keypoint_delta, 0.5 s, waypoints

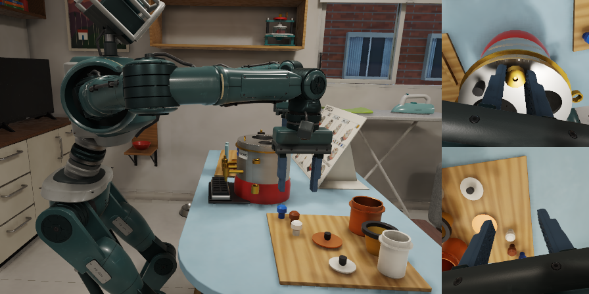R 166 238 649, 0 100 -1, -100 0 -5, 57. L 219 215 1050, 0 100 0, -47 0 -88, 25. Base. Camera 428, 0 24 97, 100 -2 0

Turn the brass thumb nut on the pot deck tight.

R499500501 L500499500521500480479500520 B500500500
